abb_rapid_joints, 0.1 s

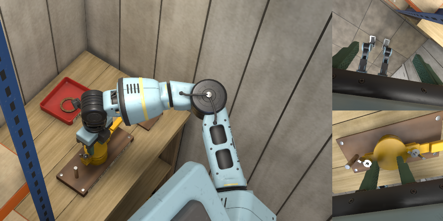R joints -12 117 36 93 109 -79 41, 505 -468 940, 1 0 -100, -37 -93 -1, 37. L joints 146 6 -86 88 -65 97 -96, 431 -40 1074, 0 0 -100, 0 -100 0, 110. Torso joints 357. Base. Camera 238 244 2231, 5 -57 -82, -97 -21 8
T_ROB_R: MoveAbsJ [-12.4,117.2,36.4,93.2,109.1,-78.8,40.8], vmax, fine, tool0;
T_ROB_R: g_MoveTo 36.9;
T_ROB_L: MoveAbsJ [146.3,6.5,-86.5,88.5,-64.5,96.6,-95.7], vmax, fine, tool0;
T_ROB_L: g_MoveTo 110.0;
Set_torso [357.0];
Set_base [0.0,0.0,0.0];

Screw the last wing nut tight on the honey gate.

T_ROB_R: MoveAbsJ [-11.5,117.7,36.3,97.3,109.0,-78.4,44.8], vmax, fine, tool0;
T_ROB_L: MoveAbsJ [146.2,6.6,-86.5,88.4,-64.6,96.6,-95.8], vmax, fine, tool0;
Set_base [0.0,0.2,0.0];
